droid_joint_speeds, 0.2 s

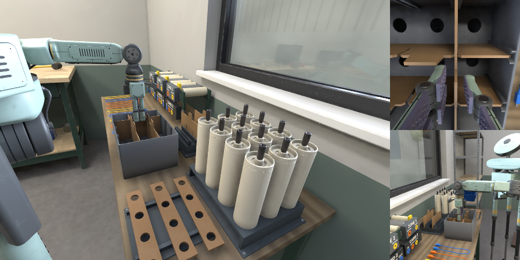R joints -57 108 82 115 71 89 -9, 653 -25 102, 0 0 -100, 77 64 0, 22. Torso joints 606. Base. Camera -2 -407 403, 88 18 -44, 22 -97 5

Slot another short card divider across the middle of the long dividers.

[0.00, 0.00, 0.00, 0.00, 0.00, 0.00, 0.00, 0.80, 0.000, 0.000, 0.000, 0.00]
